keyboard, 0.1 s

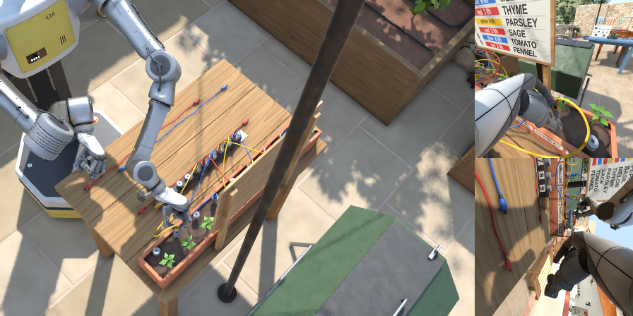R -352 1589 744, -38 63 -68, 86 -3 -51, 14, tips 16 29 123, 18 72 124, 7 47 80, -11 43 71. L -28 1555 549, 2 82 -57, -100 1 -3, 0, tips 18 -41 122, 19 -64 124, 7 -49 67, -11 -47 60. Base. Camera 1708, 10 88 47, 99 -11 0

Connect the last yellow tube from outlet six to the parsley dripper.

R> a3 f2 k1 j1 L> f4 thumb -1 5 3 index -1 -5 4
